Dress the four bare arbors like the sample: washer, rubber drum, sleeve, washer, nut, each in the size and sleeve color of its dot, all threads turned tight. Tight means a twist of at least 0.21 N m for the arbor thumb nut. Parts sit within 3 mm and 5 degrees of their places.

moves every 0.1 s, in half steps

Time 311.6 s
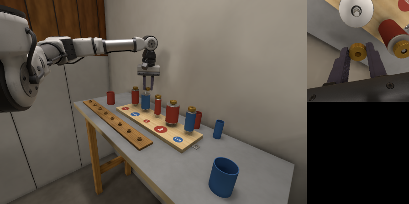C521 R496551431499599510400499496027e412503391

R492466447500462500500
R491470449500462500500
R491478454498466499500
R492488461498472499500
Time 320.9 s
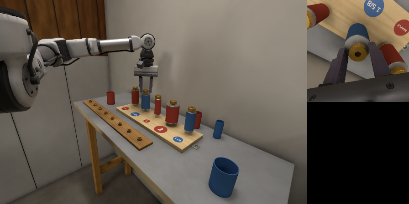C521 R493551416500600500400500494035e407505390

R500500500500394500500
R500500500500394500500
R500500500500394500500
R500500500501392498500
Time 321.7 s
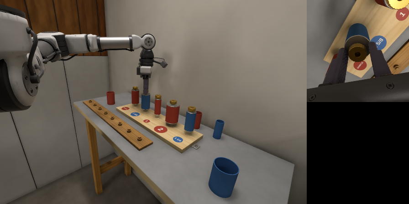C521 R493551416500600500506500400035e407500389

R499498502500394500500
R500500500500394500500
R500500500500392500500
R500500500500392500500
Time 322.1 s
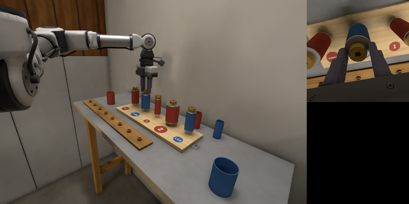C521 R493551416499600500575501434035e407496388

R500500500500394500500
R500500500500394500500
R500500500501394498500
R500500500500394500500
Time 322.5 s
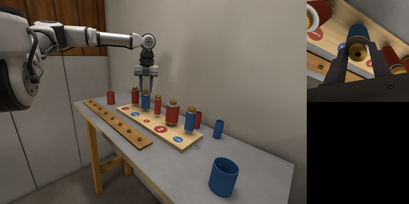C521 R493551416499600500600501506035e407491387

R500500500500394500500
R501498498500392500500
R501500498500392500500e503482495
R500500500500394500500
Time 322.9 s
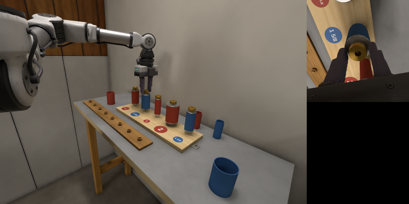C521 R493551416499600500566501575035e408487386

R500500500500402500500
R500500500500438500500
R500500500500476500500
hold
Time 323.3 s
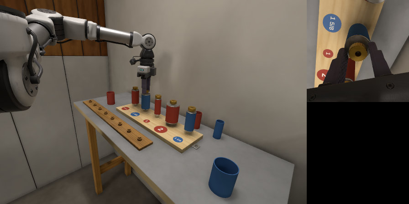C521 R493551416499600500534501594035e409484385

R500500500500500500487
hold
hold
hold
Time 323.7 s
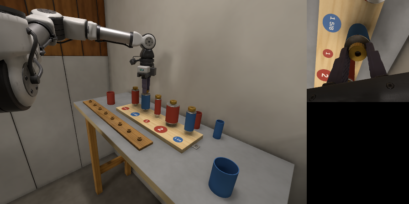C521 R493551416499600500534501594027e409484385

R500500500
hold
R500500500500500500494
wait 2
R500500500500544500500
R500500500500588500500
R500500500500604500500
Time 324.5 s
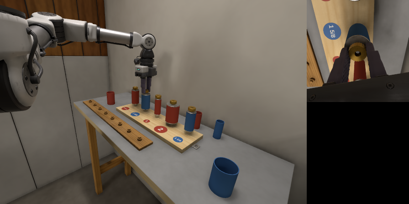C521 R493551416499600500568501573027e408486386

R500500500500604500500
R500500500500606500500
R500500500500606500500
R499500502500606500500
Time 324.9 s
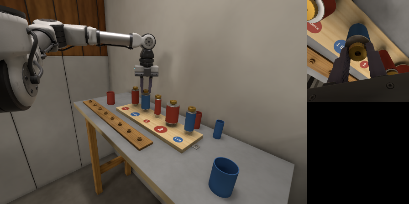C521 R493551416499600500600501504027e408490387

R499500502500606500500e501526507
R502500501500606500500
R502500501500606500500
R502500501500606500500
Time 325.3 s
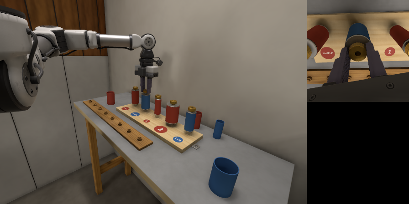C521 R493551416499600500574500433027e407495388

R502500501500606500500
R502500501500606500500
R502500501501608498500
R502500501501608498500
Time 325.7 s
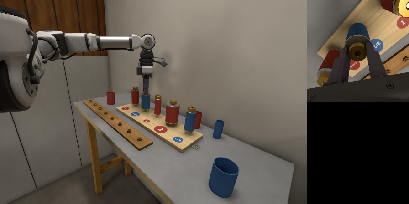C521 R493551416500600500505500400027e407499389

R502500501500606500500
R502500501500606500500
R502500501500606500500
R502500501500606500500
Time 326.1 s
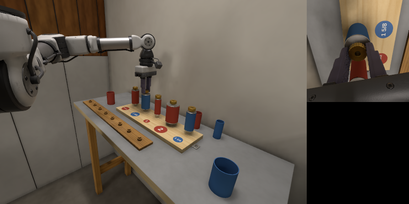C521 R493551416500600500433500426027e407501389

R500500500500606500500
R500500500500606500500e501520503
R501500498500606500500
R501500498500606500500
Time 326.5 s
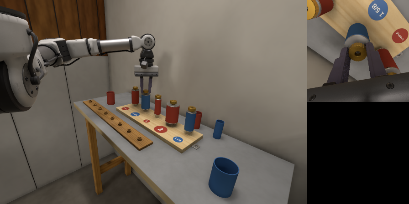C521 R493551416500600500400500494027e407505390

R501500498500606500500
R500500500500606500500
R500500500500602500500
R500500500500578500500
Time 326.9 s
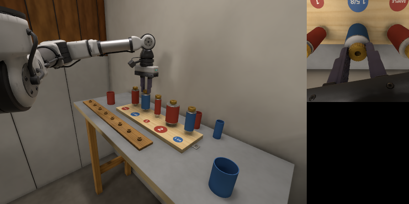C521 R494551416500600500423500563027e408506390

R500500500500552500500
R500500500500538500500
R500500500500534500500
R498500499500534500500
